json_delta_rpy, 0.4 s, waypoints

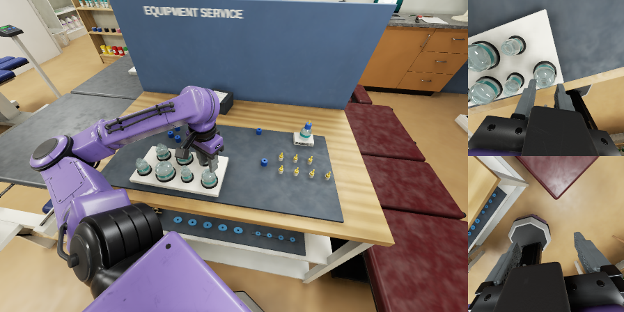R 400 -300 212, 0 0 -100, -8 -100 0, 94. L 339 355 125, 1 1 -100, 4 -100 0, 34. Base. Head 41 48. Camera 110 52 570, 51 44 -74, 65 -76 0

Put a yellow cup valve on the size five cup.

{"right": {"position": {"x": 0.3, "y": -0.1, "z": -0.1}}, "left": {"position": {"x": 118.9, "y": -88.3, "z": -11.4}, "rotation": {"roll": -0.1, "pitch": 0.2, "yaw": 1.0}}}
